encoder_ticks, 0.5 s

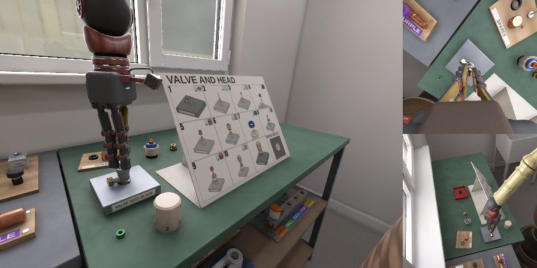R joints 21 23 34 90 0 33 -43, 554 -203 864, -1 0 -100, 37 -93 0, 10. Torso joints 249. Base. Camera 241 48 1046, 42 -85 -31, -89 -45 4
2290,2315,2437,3069,2049,2420,1557,10,249,0,0,2048

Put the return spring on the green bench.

2294,2266,2408,3082,2049,2484,1553,0,249,0,0,2048
